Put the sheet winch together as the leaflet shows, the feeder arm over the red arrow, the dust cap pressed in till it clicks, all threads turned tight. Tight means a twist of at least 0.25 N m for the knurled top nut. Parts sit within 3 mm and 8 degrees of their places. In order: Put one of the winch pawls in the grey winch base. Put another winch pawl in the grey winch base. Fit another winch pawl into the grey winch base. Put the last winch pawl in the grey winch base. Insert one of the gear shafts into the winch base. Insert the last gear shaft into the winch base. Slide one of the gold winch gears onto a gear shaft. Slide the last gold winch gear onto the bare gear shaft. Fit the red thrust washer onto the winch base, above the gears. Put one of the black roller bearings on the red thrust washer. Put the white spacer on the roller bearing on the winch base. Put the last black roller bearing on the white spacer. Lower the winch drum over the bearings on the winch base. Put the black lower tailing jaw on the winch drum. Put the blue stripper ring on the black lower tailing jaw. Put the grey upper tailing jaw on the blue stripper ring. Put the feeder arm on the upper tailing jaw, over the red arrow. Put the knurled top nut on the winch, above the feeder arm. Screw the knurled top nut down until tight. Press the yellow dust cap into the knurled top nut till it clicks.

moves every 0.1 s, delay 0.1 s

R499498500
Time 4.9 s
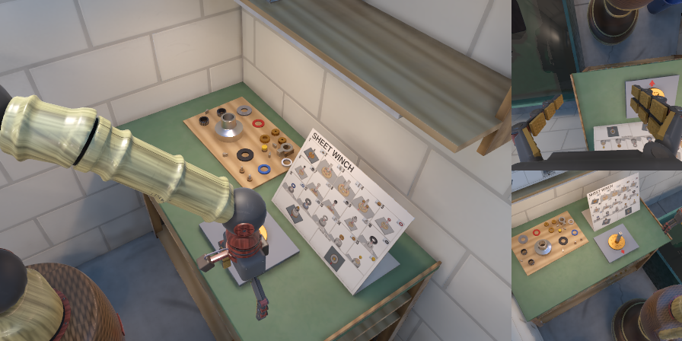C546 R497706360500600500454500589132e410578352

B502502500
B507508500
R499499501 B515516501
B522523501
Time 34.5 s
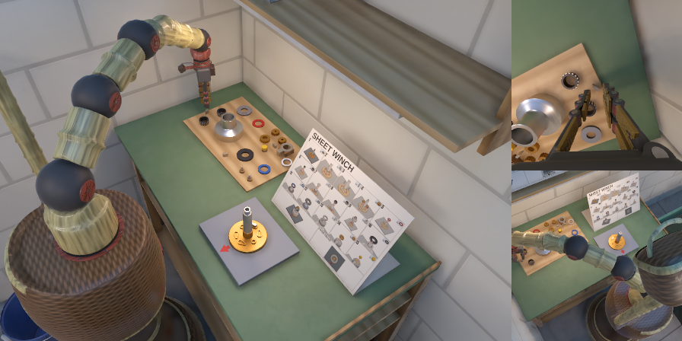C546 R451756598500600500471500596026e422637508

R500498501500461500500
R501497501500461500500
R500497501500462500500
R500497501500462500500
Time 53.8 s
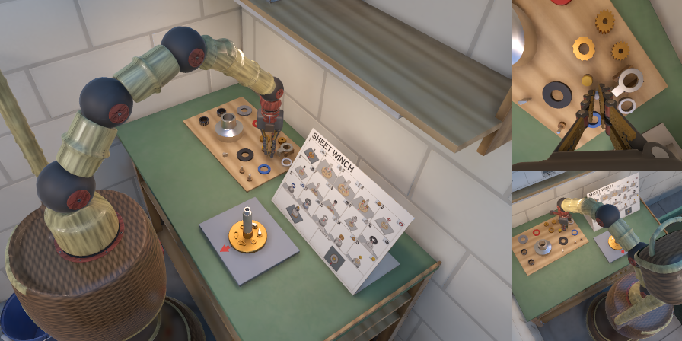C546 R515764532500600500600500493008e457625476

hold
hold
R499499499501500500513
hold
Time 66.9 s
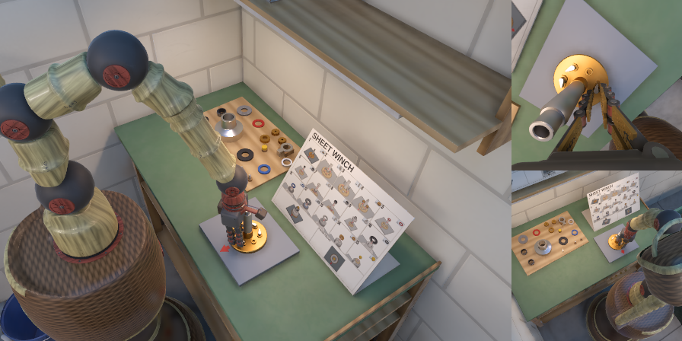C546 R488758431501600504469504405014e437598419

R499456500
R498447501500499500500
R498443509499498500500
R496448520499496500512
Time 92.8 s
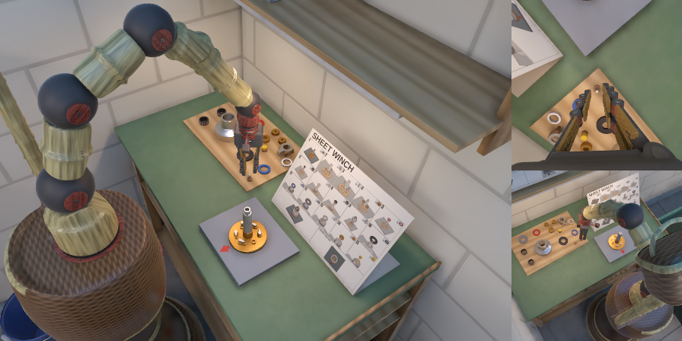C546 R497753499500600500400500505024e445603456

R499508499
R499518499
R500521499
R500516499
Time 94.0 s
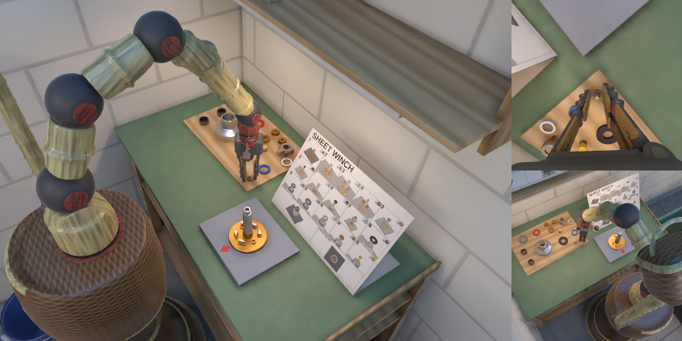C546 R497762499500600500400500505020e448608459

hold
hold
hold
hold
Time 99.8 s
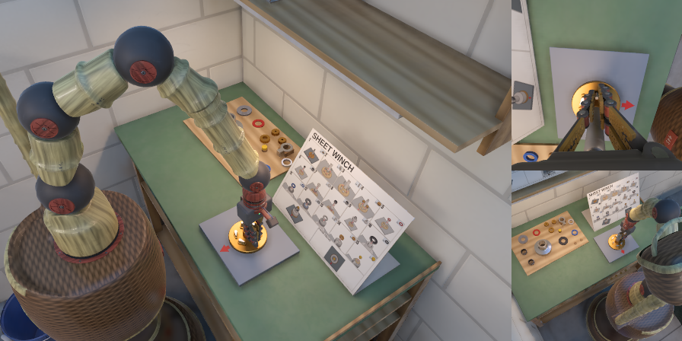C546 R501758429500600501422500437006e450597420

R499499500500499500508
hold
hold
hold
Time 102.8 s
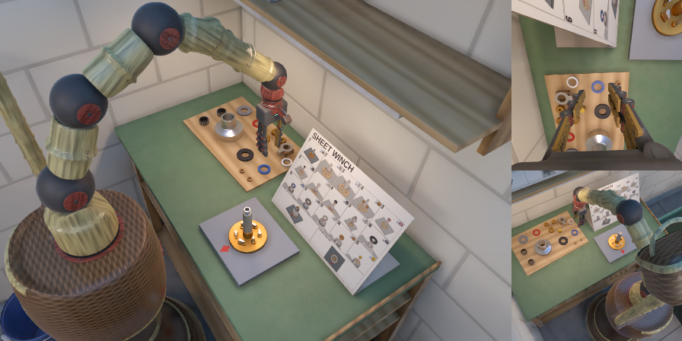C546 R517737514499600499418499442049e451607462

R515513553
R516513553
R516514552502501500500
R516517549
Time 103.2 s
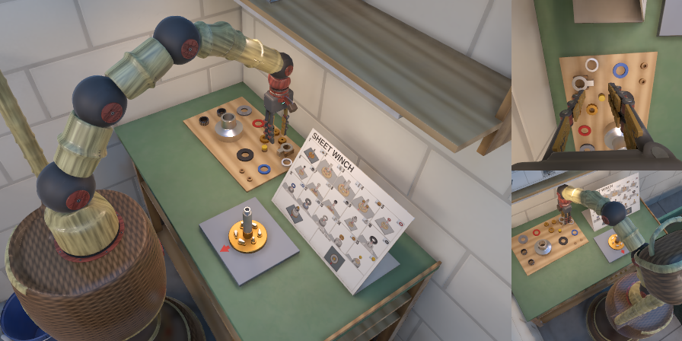C546 R524743537500600499417499444049e458623475

R514521543501501499500
R509524527501501499500
R503524510
R500514500
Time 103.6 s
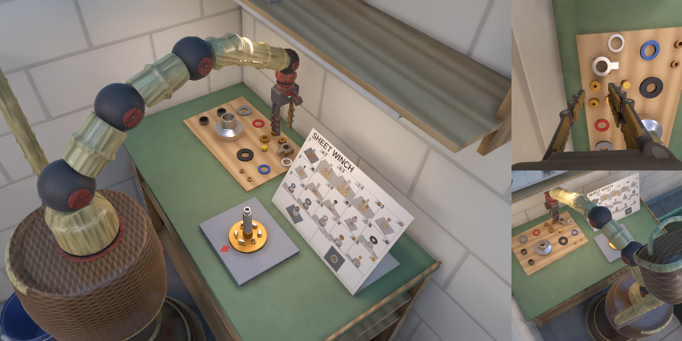C546 R529752552499600499416499445049e462639484

R499504498
hold
hold
hold
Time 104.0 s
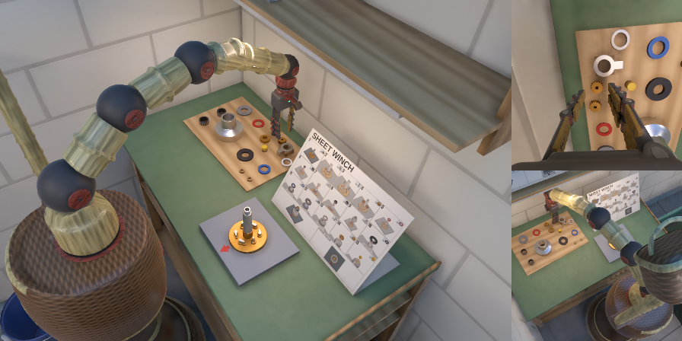C546 R529755552500600500416500445049e462639484

hold
hold
R500497498
hold
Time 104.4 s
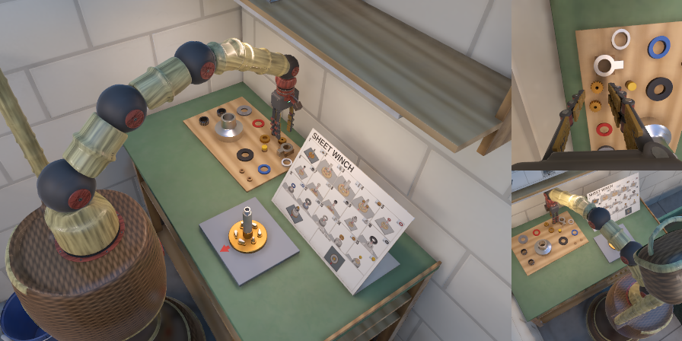C546 R529755552500600500416500445049e462639484

hold
R499498498
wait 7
R499498498
hold
hold
hold
R499508499
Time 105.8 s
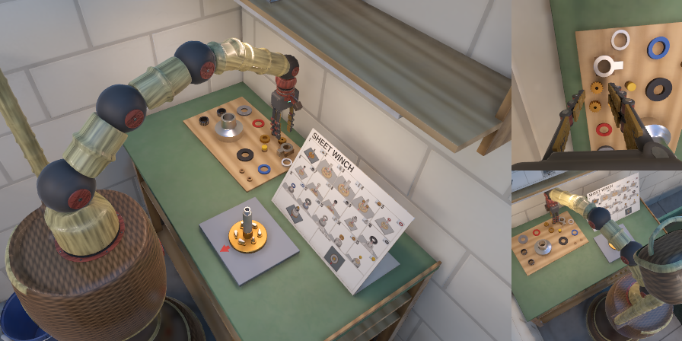C546 R529755551500600500416500445049e462639483

R498517499
R498521498
R500515499
R499508498
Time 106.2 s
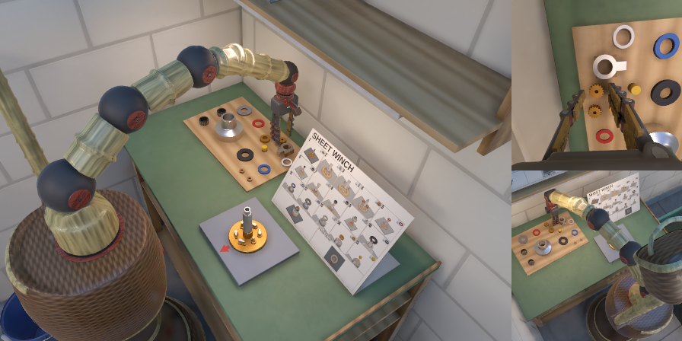C546 R529763552500600500416500445049e463644485

hold
hold
R499497499500500500473
hold
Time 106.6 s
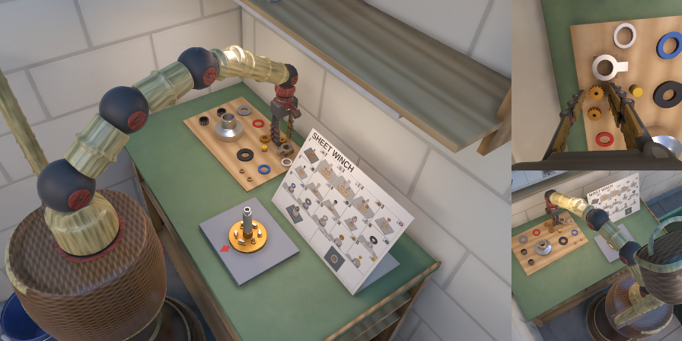C546 R529764551500600500416500445049e463644485

hold
hold
hold
hold
hold
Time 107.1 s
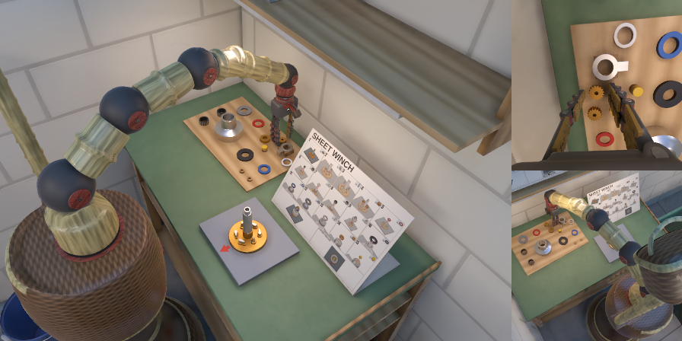C546 R529764552500600500416500445049e463644485

hold
hold
hold
hold
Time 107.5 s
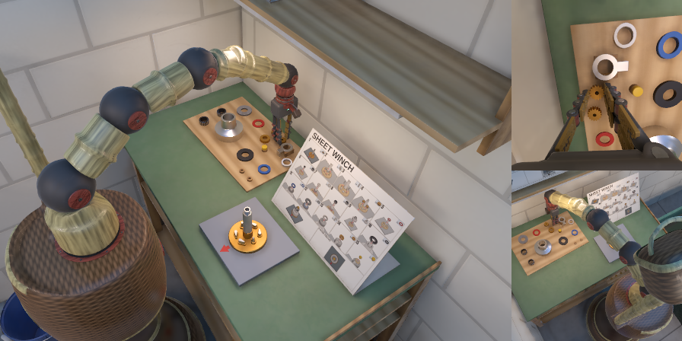C546 R529764552500600500416500445032e463644485

hold
hold
hold
R499487498
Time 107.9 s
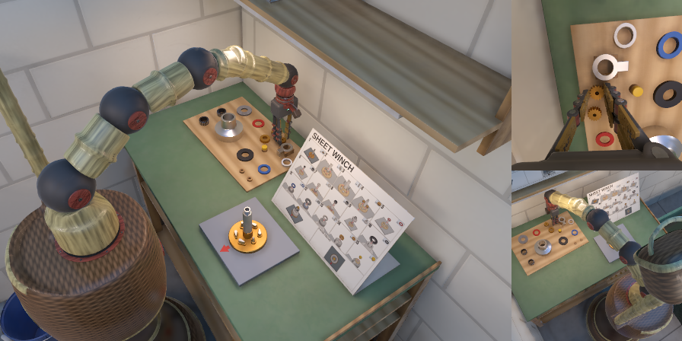C546 R529764552500600500416500445031e463644485

R499474497
R499457493
R496449485500501500500
R494449474
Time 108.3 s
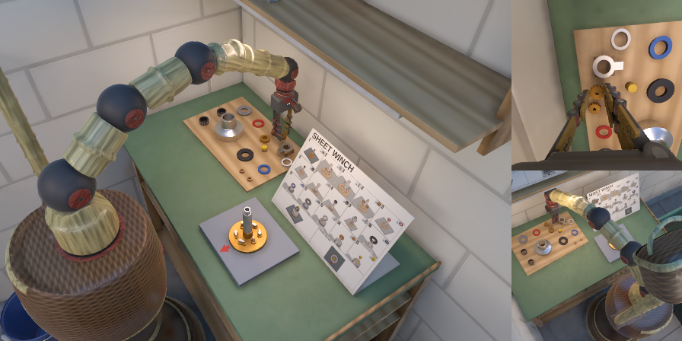C546 R528752550500600500416501445031e460633481

R491457463500501501500
R489469454499502501500
R491481461
R495492479
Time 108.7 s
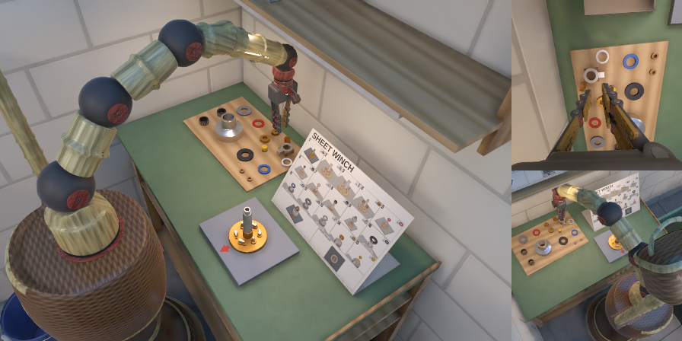C546 R525736535501600501415501447022e455615470

hold
hold
hold
hold
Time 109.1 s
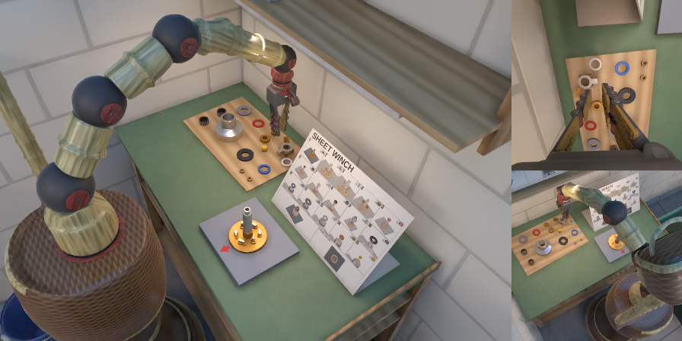C546 R524736532500600500415500447022e455615470

R501503503498502499500
R505510511496504498500
R509519521492505497500
R512524526490507495500
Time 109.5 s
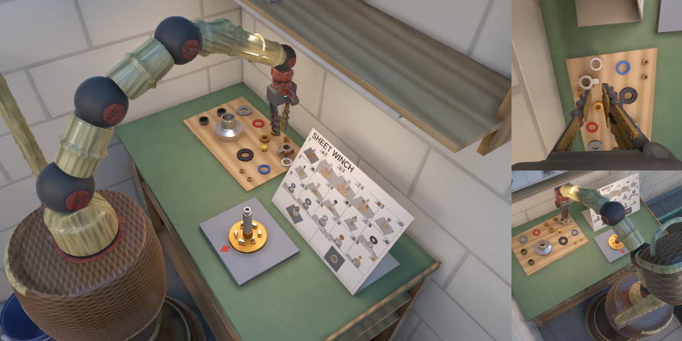C546 R525737534501600497414500450022e456619473

R512527528490508494500
R512525526490508494500
R509518520492506495500
R506512514495504496500
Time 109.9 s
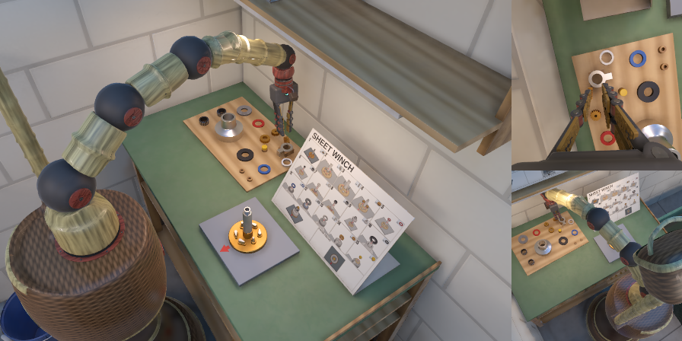C546 R531750548507598479408498460022e460645489

R503505506498502497500
hold
hold
hold
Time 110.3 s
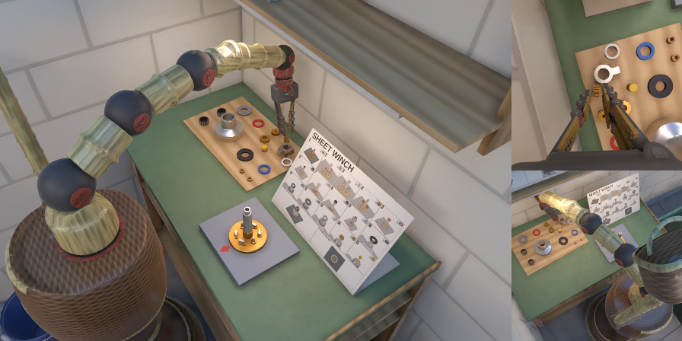C546 R533753551509597476407499463022e460650492

hold
hold
hold
hold
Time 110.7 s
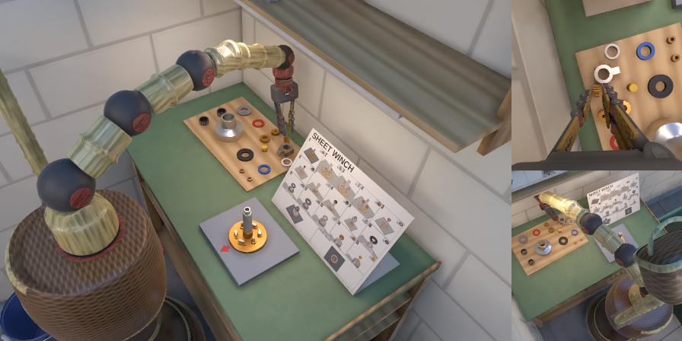C546 R533753551509597476407500463022e460650492

R499507498500502500500
R500516499500504500500
R500519498
R500512499
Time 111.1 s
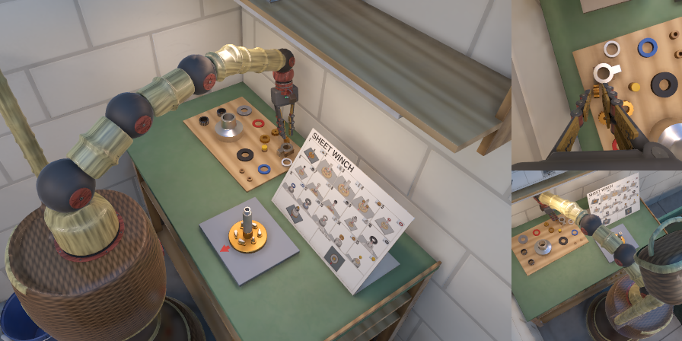C546 R533759551508597475406499466022e461656492

R499504498
hold
hold
R499498498500500500484
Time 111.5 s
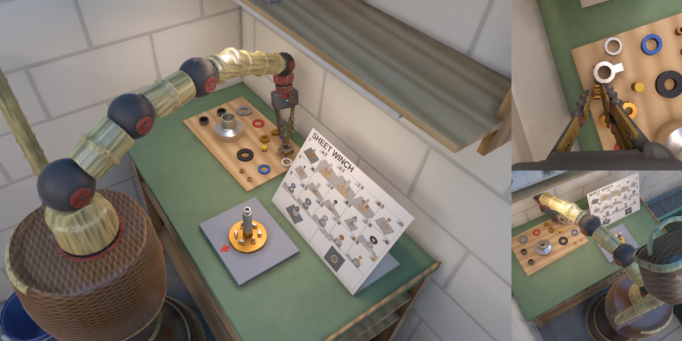C546 R533760551509597476406500466022e461656493

hold
hold
hold
hold
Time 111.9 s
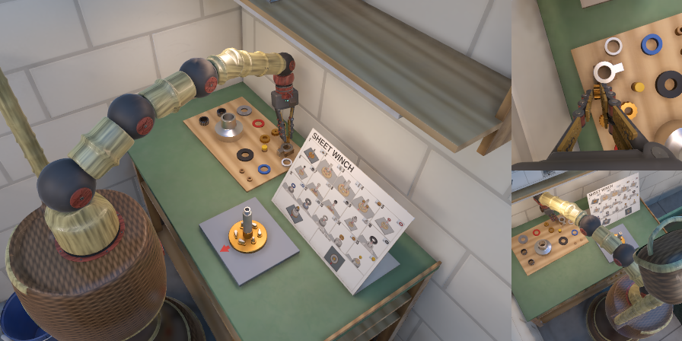C546 R533760551508597475406499466013e461657493

hold
hold
hold
hold
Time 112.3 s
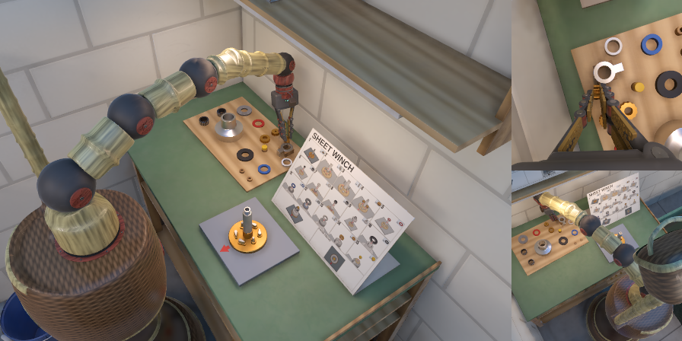C546 R533760551508597475406499466012e461657493

hold
R499486498
R497475498501501500500
R492467496504504500500
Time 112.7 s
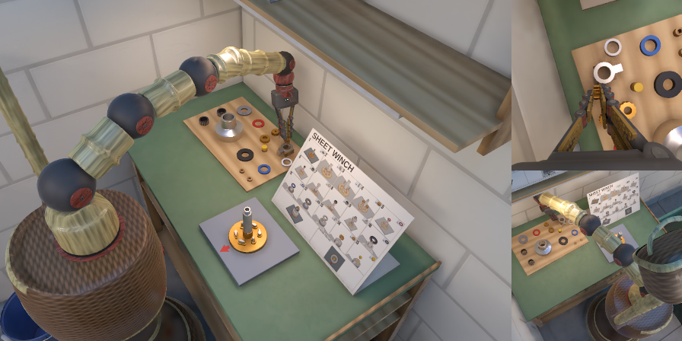C546 R533756551509597476406500467012e461653492

R484470493508509502500
R476479491512515505500
R471492490515519508500
R468500490515521509500
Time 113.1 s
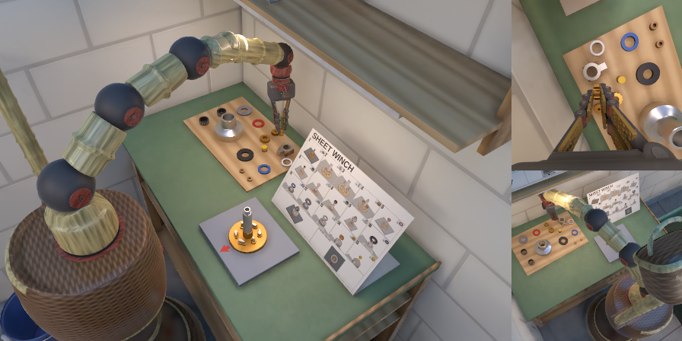C546 R525748548502599488402500482012e458638486

R468500490515522510500
R468500490514522512500
R467500490514521513500
R468500490513521514500
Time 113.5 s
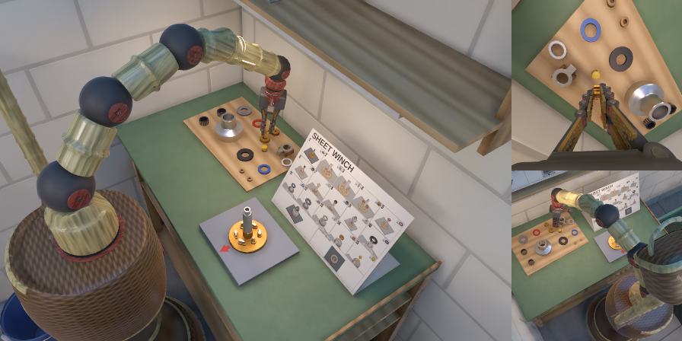C546 R510749544486598513402484515012e456622474

R467499490513521515500
R467500490512520517500
R467500490511519518500
R468500490510518519500
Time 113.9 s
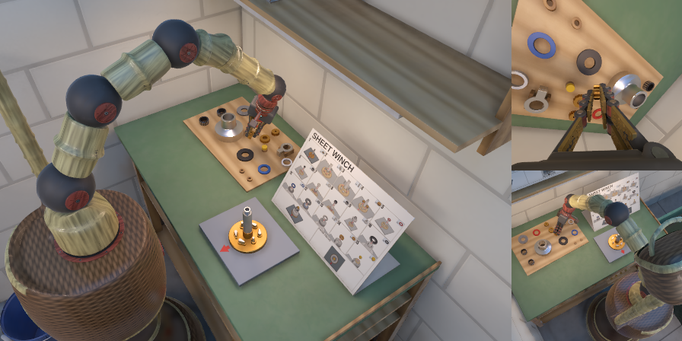C546 R498749541474591533414463535012e455617467

R468499490510518520500
R468499489509517521500
R468500489509516521500
R469505490508515522500
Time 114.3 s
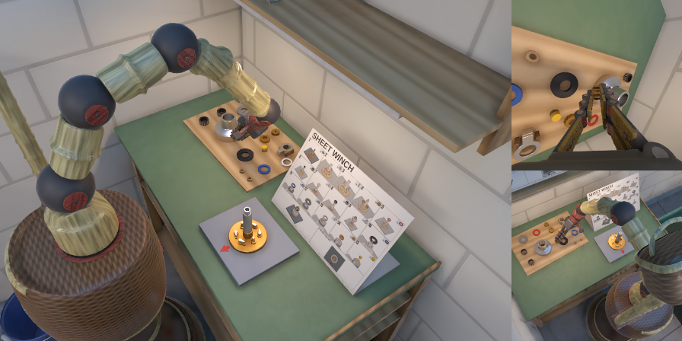C546 R485749537462576552440437548012e456616460

R472511492507513520500
R482517495505508514500
R493519497
R499519498
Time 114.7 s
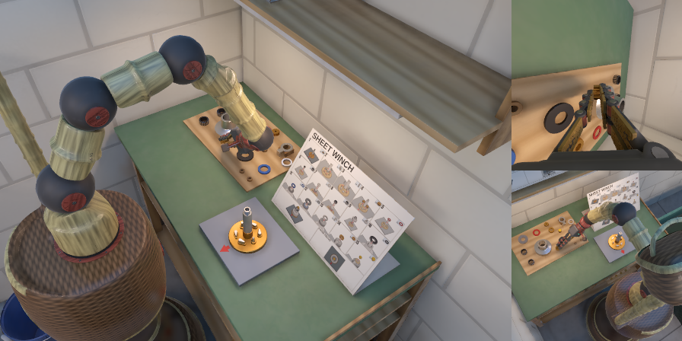C546 R475756534455562564464421550012e461624458

R500515499
R499508498500501500500
R499501498
hold
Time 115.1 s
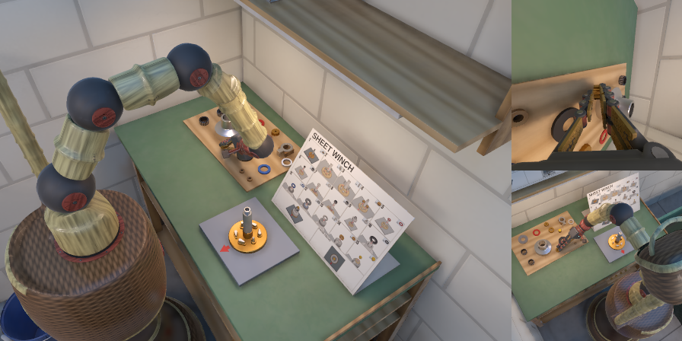C546 R475761534455561565465421550012e462627459

hold
hold
hold
R500498500
hold
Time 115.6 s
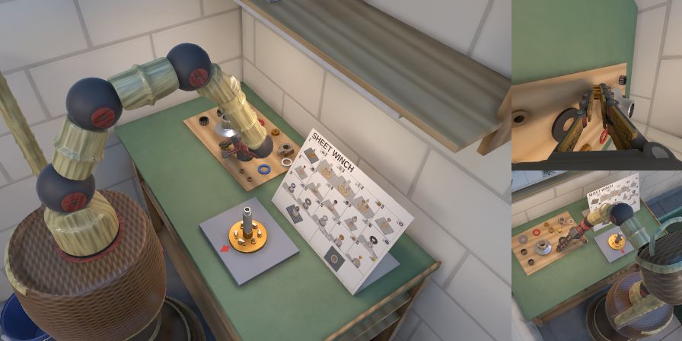C546 R475761534455562565465421550012e462628459

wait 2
R500499499
R500500499
R500501499
R500502498
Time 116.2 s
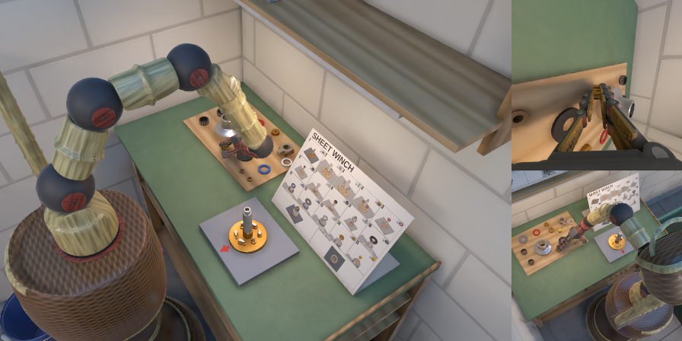C546 R475761535455562565465421550012e462628460

R499502498
R499501499
R500500499
hold
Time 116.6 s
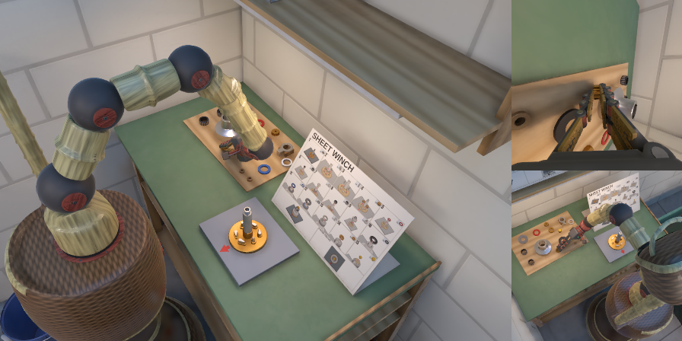C546 R475763535455561565465421550012e463629460

hold
R499499499500500500510
R499499499500500500507
hold
hold
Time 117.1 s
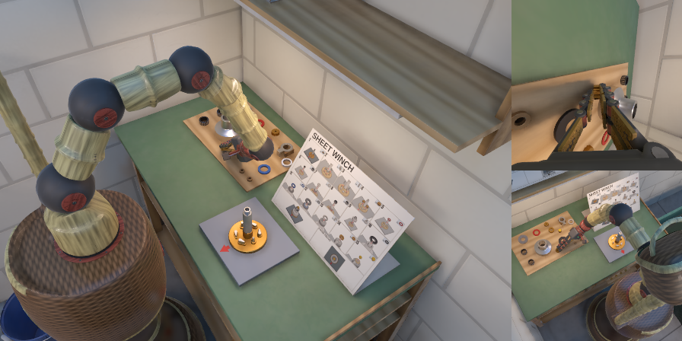C546 R475763535455561565465421550012e463630460

hold
hold
hold
hold
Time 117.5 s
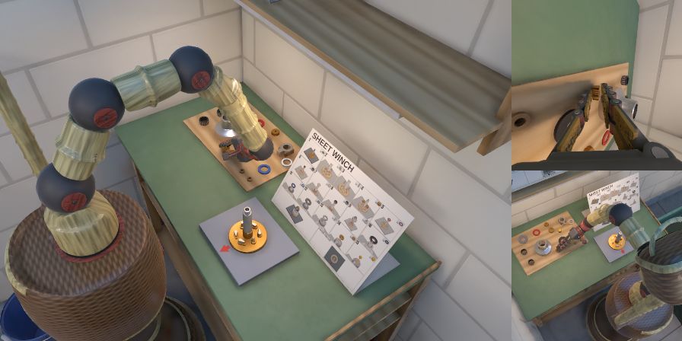C546 R475763535455561565465421550019e463630460

R501498497
R502498495
R503498494
R503498494
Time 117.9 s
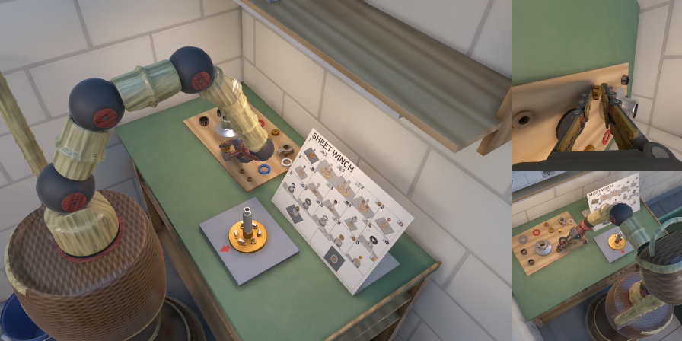C546 R476763534455561565465421550019e463630459

R503498494
R503497494
R503498493
R503498493
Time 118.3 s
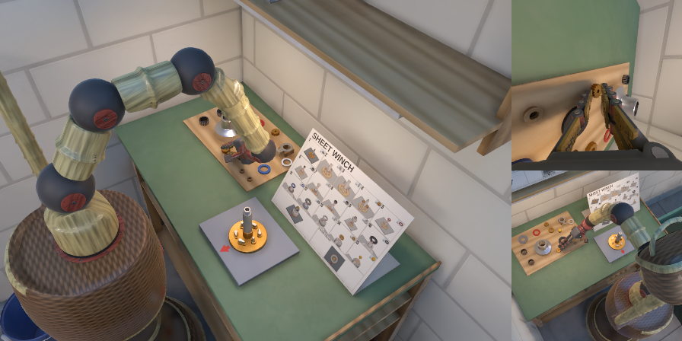C546 R478763531455561565465421550019e464629458

R503498495
hold
R500498499
hold
